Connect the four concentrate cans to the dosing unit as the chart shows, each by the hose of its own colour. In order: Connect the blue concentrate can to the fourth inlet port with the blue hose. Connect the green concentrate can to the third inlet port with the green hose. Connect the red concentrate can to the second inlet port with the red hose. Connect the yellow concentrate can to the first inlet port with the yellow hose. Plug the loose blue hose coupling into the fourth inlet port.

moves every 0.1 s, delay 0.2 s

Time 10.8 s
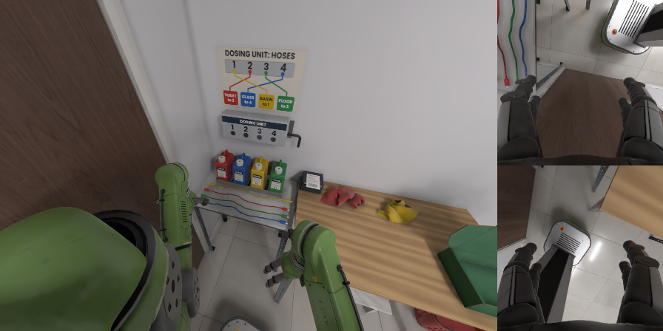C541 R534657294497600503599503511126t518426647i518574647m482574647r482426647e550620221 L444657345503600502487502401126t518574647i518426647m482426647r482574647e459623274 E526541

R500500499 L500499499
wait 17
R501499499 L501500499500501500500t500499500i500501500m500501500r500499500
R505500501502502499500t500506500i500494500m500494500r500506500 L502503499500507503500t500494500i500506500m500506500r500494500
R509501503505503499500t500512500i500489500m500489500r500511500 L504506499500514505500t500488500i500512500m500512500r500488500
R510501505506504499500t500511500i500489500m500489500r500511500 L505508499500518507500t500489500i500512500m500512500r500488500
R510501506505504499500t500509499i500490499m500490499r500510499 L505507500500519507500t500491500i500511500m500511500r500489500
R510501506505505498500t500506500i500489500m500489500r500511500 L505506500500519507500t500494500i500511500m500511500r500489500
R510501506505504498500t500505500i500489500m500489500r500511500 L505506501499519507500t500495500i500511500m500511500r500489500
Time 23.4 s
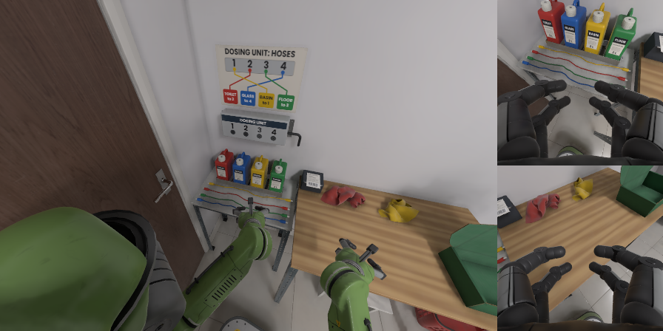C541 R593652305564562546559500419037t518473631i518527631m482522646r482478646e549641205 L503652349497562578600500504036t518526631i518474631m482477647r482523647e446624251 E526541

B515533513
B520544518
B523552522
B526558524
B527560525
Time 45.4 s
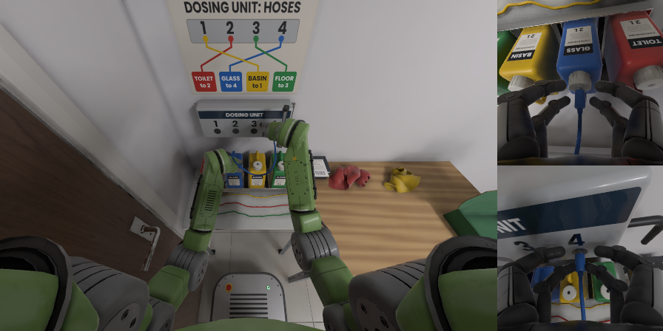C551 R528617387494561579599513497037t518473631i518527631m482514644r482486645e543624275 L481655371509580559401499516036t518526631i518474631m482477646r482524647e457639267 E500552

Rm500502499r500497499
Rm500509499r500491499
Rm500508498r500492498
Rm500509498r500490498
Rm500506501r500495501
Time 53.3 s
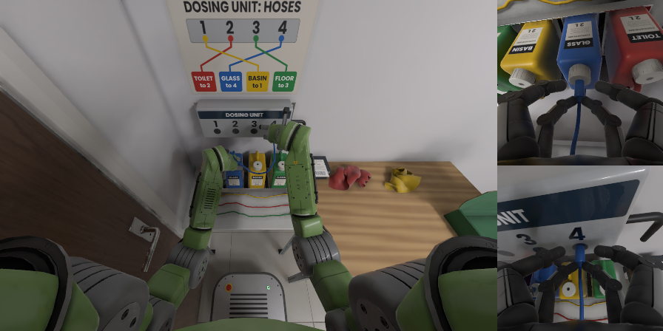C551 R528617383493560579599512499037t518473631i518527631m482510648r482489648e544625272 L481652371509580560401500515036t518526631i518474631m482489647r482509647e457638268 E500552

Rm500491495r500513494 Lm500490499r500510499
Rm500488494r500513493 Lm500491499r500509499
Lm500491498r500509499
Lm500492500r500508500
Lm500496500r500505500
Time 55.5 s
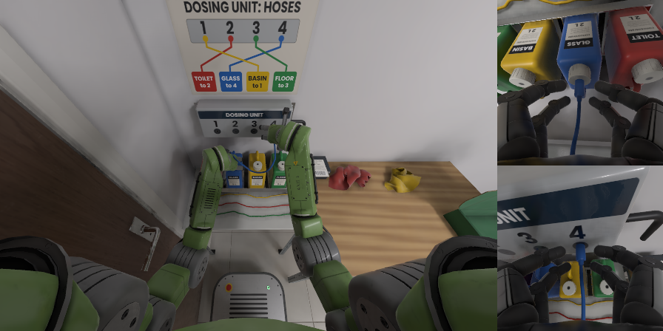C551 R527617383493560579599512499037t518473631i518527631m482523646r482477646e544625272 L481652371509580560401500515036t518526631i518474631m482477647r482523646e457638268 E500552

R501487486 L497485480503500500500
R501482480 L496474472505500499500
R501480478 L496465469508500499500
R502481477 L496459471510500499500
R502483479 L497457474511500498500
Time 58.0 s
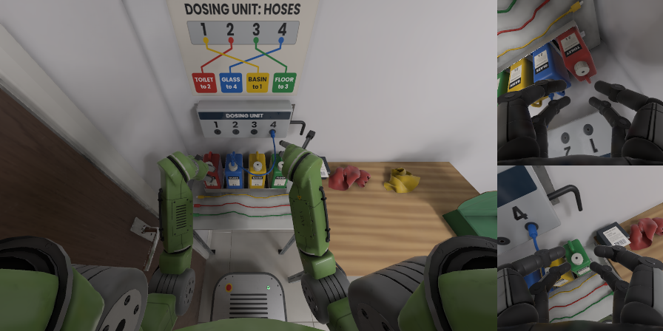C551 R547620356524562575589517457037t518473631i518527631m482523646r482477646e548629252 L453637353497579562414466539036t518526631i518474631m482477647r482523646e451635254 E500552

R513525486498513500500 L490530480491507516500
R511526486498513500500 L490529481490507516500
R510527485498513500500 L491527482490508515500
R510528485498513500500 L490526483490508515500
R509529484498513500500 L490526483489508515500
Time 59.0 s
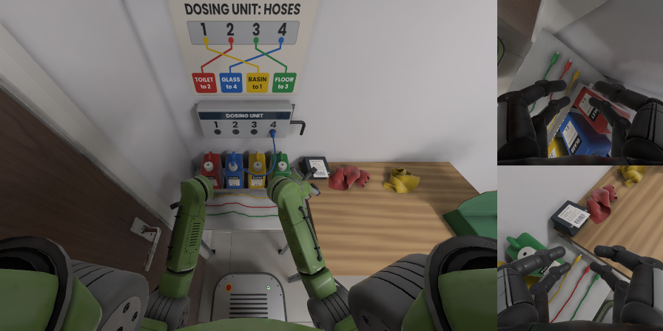C551 R559649340554566552560513421037t518473631i518527631m482523646r482477646e551634241 L441666335465586537455450574036t518526631i518474631m482477647r482523646e450636240 E500552

R507535482500512498500 L492521490487506513500
R506535485499512499500 L493522492487506513500
R506535488499512499500 L493522495487506513500
R505535491499512498500 L495522497487506513500
R504534494498513499500 L496522499486506512500
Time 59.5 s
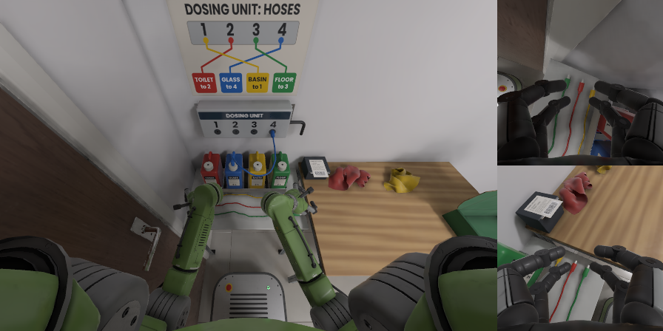C551 R562667331565565539543511410037t518473631i518527631m482523646r482477646e553637237 L436678330448583523476461589036t518526631i518474631m482477647r482523646e450636241 E500552

R503533497497513499500 L498522500486506512500
R503533499497513499500 L499521502486505512500
R502531502496514499500 L500520503486505513500
R501529504496515500500 L502518504486505512500
R500525507496515500500 L504516505486505512500
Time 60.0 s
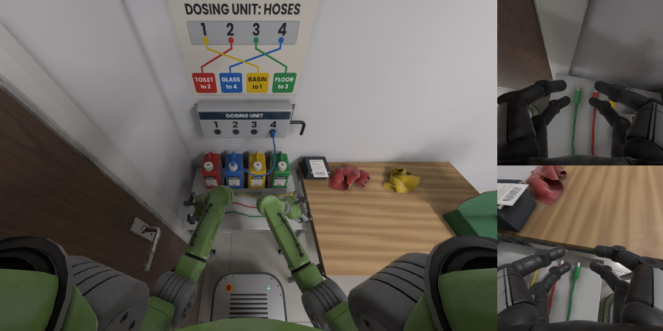C551 R565685329574564520521506403037t518473631i518527631m482523646r482477646e550640244 L434689330432573509492480598036t518526631i518474631m482477647r482523646e452637250 E500552

R500521507496514500500 L505513505487504511500
R500512505497509501500 L503508503492503507500
L501503500497501503500
L500499499
hold
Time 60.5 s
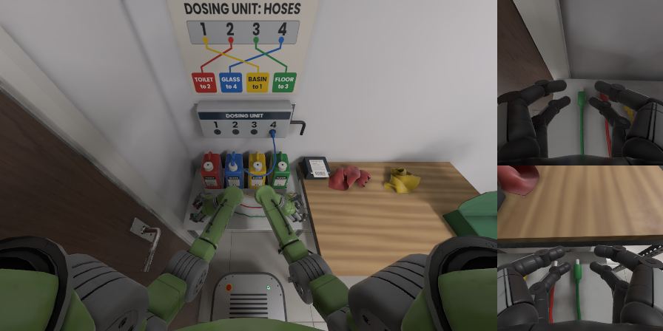C551 R565696331576565499499500400037t518473631i518527631m482523646r482477646e544641259 L436695331420561500501500600036t518526631i518474631m482477647r482523646e458637261 E500552

hold
hold
R500500501
R500500501 L500501500
hold
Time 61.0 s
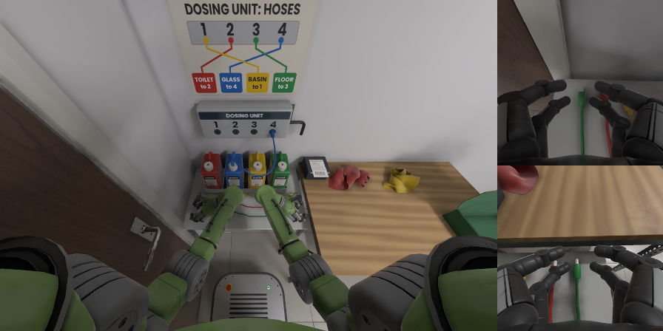C551 R565695331576565500500500400037t518473631i518527631m482523646r482477646e544641260 L436695332420560500500500600036t518526631i518474631m482477647r482523646e458637262 E500552

R500499499
hold
hold
R497509501500500499500 L495508501
R494518502 L491517502
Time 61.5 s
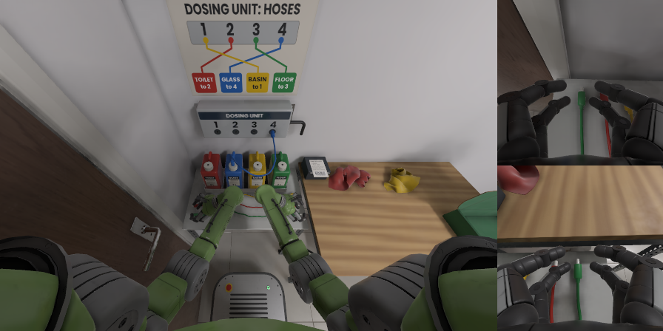C551 R565695331576565500500500400037t518473631i518527631m482523646r482477646e544641260 L436695332420560500500500600036t518526631i518474631m482477647r482523646e458637262 E500552

R494521501 L492521501
R496518500 L495519500500500500500
R499515498 L498515499
R500511498 L500511499
L501506498
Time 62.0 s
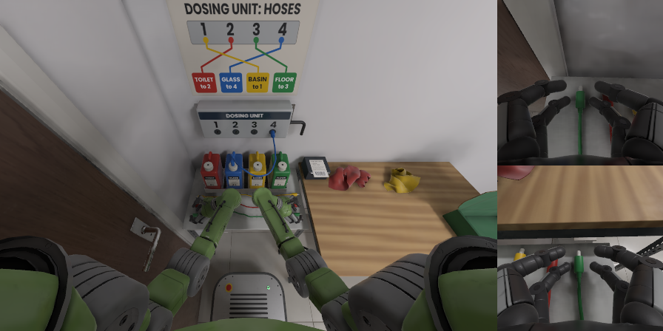C551 R563704332577564499500500400037t518473631i518527631m482523646r482477646e542642263 L433704332420560500500500600036t518526631i518474631m482477647r482523646e458639264 E500552

R500501499
hold
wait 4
L500498499
hold
hold
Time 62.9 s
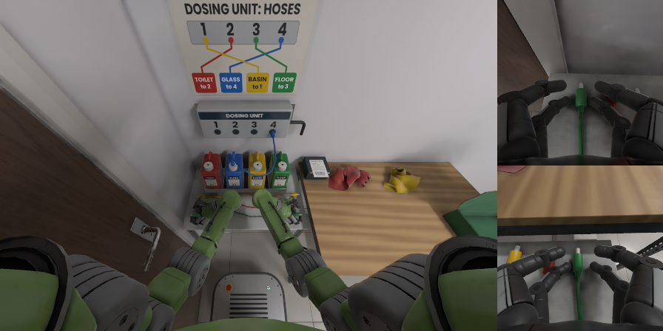C551 R563706332577564500500500400037t518473631i518527631m482523646r482477646e542643263 L433706332420560500500500600036t518526631i518474631m482477647r482523646e458640265 E500552

hold
Rm500488499r500512499
Rm500481493r500519493
Rm500481493r500519493
Rm500482492r500518492
Rm500482491r500518491
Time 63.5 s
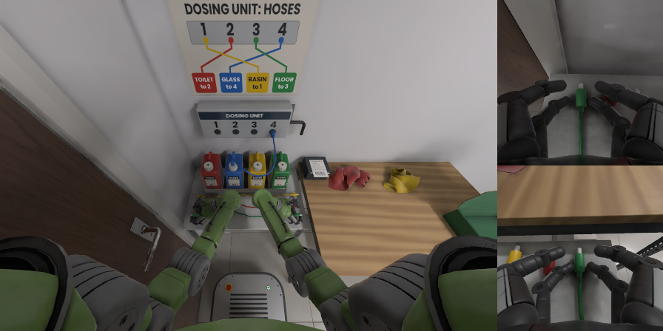C551 R563706332577564500500500400037t518473631i518527631m482515645r482485645e542643263 L433706332420560500500500600036t518526631i518474631m482477647r482523646e458640265 E500552

hold
hold
hold
Rm500483492r500518492
hold
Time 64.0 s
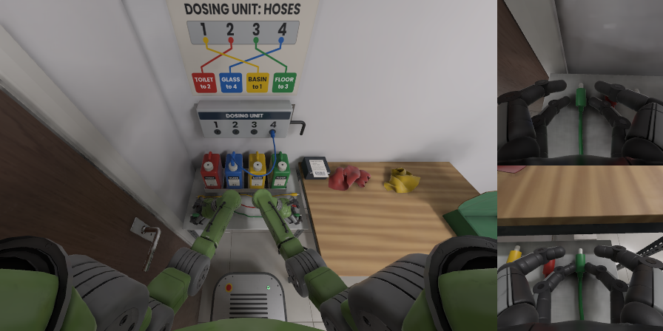C551 R563706332577564500500500400037t518473631i518527631m482513644r482486644e542643264 L433706332420560500500500600036t518526631i518474631m482477647r482523646e458640265 E500552

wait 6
Lm500513499r500486498
Lm500519493r500481493
Lm500519493r500481493
Lm500518492r500482492
Lm500518491r500482491
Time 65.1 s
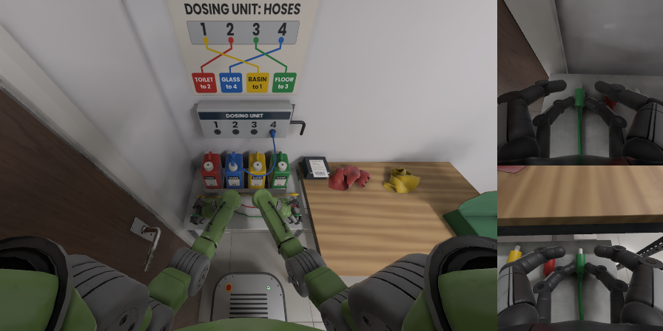C551 R563706332577564500500500400037t518473631i518527631m482513644r482486644e542643264 L433706332420560500500500600036t518526631i518474631m482485645r482514645e458640265 E500552

hold
hold
Lm500518492
hold
hold
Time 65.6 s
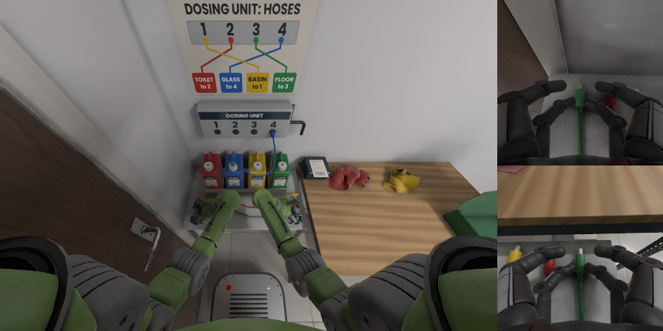C551 R563706332577564500500500400037t518473631i518527631m482513644r482486644e542643263 L433706332420560500500500600037t518527631i518474631m482486644r482513644e458640265 E500552

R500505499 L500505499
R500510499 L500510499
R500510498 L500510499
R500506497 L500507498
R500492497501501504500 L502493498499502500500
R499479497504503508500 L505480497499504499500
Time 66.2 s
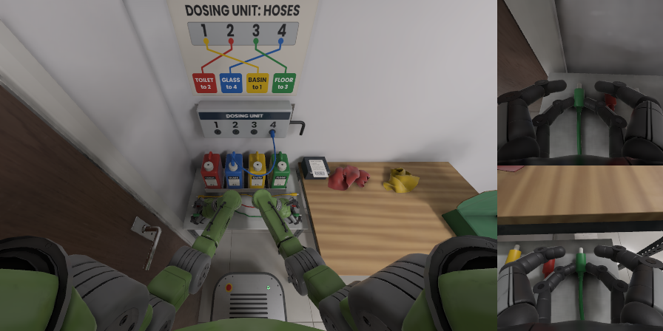C551 R563707334577564501500501400037t518473631i518527631m482514643r482486644e541643266 L433707334420560501501499600037t518527631i518474631m482485644r482513643e459640268 E500552

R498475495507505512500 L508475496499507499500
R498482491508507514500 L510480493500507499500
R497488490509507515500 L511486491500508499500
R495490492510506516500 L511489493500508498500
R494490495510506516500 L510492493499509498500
